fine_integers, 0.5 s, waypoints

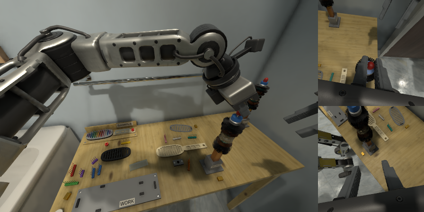R 409 -299 1035, 4 57 -82, 100 -7 0, 42. L 408 -152 1066, 18 -65 -74, -97 -26 0, 14. Base. Camera 126 19 1247, 80 17 -58, 21 -98 0
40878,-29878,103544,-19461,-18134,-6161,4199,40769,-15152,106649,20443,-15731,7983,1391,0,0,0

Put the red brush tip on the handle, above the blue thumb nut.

40909,-29878,103528,-19461,-18130,-6159,4199,40763,-15160,105567,20475,-15755,7922,44,0,4,3
